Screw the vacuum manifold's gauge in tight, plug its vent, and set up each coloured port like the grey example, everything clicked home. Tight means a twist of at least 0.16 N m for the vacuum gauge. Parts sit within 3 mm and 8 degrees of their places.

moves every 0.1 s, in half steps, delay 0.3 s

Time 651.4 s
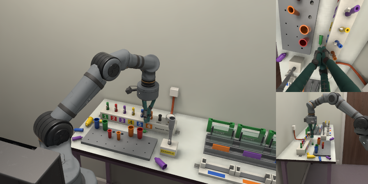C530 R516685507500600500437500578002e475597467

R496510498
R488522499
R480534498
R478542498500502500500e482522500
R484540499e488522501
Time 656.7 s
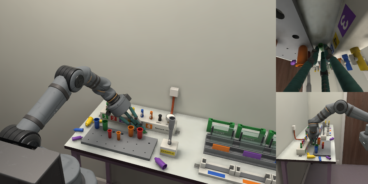C530 R509698505564576491475532591020e440610467

R494430504472466504500
R487418509452442504500
R477418514440430505500
R472430520436426503500
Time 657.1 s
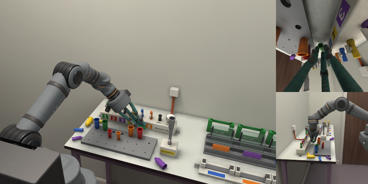C530 R509688506564576492463540584020e439602465

R464446525434426504500
R458456530434426504500
R455468534434426504500
R451476534432426504500e475496518
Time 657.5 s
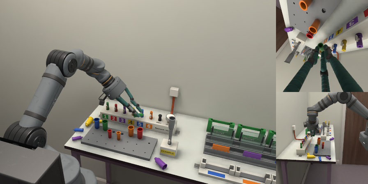C530 R503673510567574493430566529020e435592465

R449486534432426504500e473502516
R447490537432426504500
R449494538432426502500
R447498539430428502500
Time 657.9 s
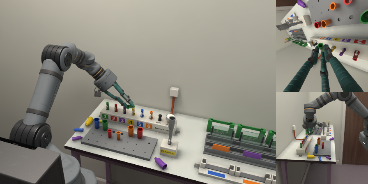C530 R492667517569572494433560456020e429590469

R443502539430430502500
R441502541430430502500
R438502545430428502500
R434502548430432502500
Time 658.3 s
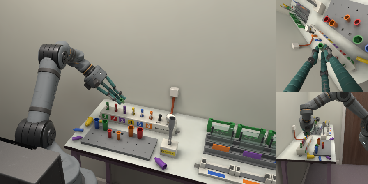C530 R480666525572569494471523407020e425591475

R438504545440442501500
R447508539456456502500
R468510523476476500500
R487510509490490501500
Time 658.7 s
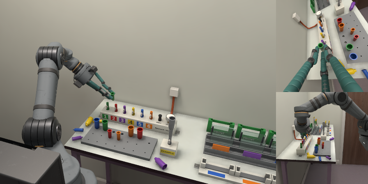C530 R466666534574567495518474405020e419597482

hold
hold
hold
hold
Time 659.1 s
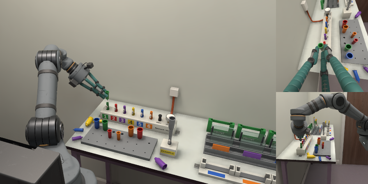C530 R462668537574567496529463412020e417601485

R500506500
R500512500
R500516498
R500516498
R500514500
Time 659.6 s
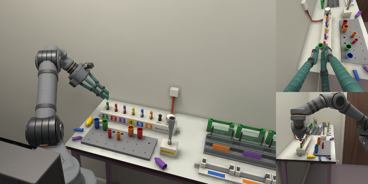C530 R462669537574567496528463411020e417601485

R500512502
R500508500
hold
hold
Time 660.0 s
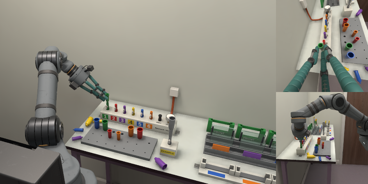C530 R462672537574567496529463411020e417602486

hold
R502506500
R502514500
R500518500
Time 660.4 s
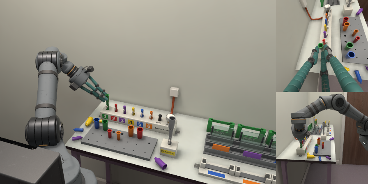C530 R462673537574567496529463411020e417602486

R500524500
R500530500
R502534500
R502534500
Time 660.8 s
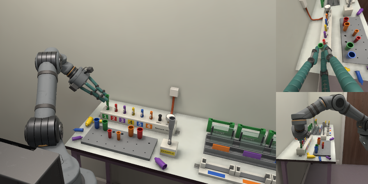C530 R462674537575566497528464411020e416603486

R502530502
R502516502
R502504500
R500498500
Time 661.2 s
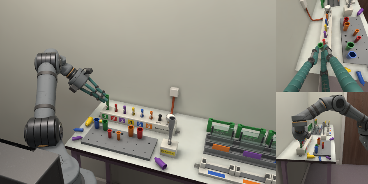C530 R462674537576565497528464411020e416604486

R500496500
hold
hold
R500498500
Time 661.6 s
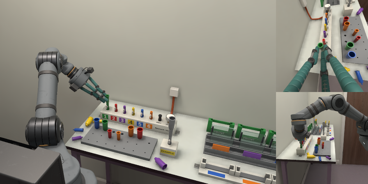C530 R462674537574567496528463411019e417603486

R500502500
hold
R500502500500500500514
hold
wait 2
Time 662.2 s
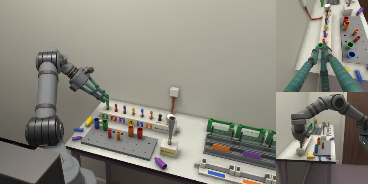C530 R462674537574567496528463411019e417603486

hold
hold
hold
hold
